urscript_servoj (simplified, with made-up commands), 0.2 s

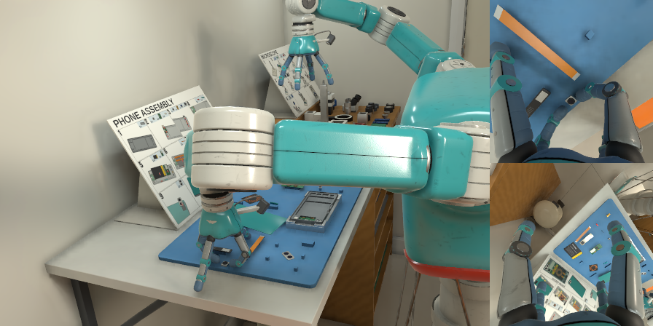R joints 111 77 -75 97 116 -106 -41, 436 -311 268, 0 0 -100, 1 100 0, 126, tips 0 -73 123, 72 0 123, 0 72 123, -72 0 123. L joints 98 64 -99 109 -81 68 -124, 451 244 10, 0 0 -100, -100 9 0, 22, tips 0 18 111, 96 0 109, 0 -18 111, -92 0 112. Torso joints 340. Base. Camera 83 892 480, 40 -85 -33, -91 -39 -9
right: servoj([1.9295, 1.3422, -1.3053, 1.6967, 2.0312, -1.8431, -0.7242])
right: rq_move(0)
right: set_thumb([0.000, -0.073, 0.123])
right: set_index([0.072, 0.000, 0.123])
right: set_middle([0.000, 0.072, 0.123])
right: set_ring([-0.072, 0.000, 0.123])
left: servoj([1.7097, 1.1139, -1.7301, 1.9026, -1.4180, 1.1870, -2.1627])
left: rq_move(210)
left: set_thumb([0.000, 0.018, 0.111])
left: set_index([0.096, 0.000, 0.109])
left: set_middle([0.000, -0.018, 0.111])
left: set_ring([-0.092, 0.000, 0.112])
set_torso([0.340])
set_base([0.000, 0.000, 0.0000])

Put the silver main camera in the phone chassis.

left: servoj([1.7087, 1.1142, -1.7305, 1.9031, -1.4193, 1.1861, -2.1625])
left: rq_move(212)
left: set_thumb([0.000, 0.016, 0.111])
left: set_index([0.096, 0.000, 0.108])
left: set_middle([0.000, -0.016, 0.111])
left: set_ring([-0.096, 0.000, 0.108])
set_base([0.000, 0.000, 0.0003])
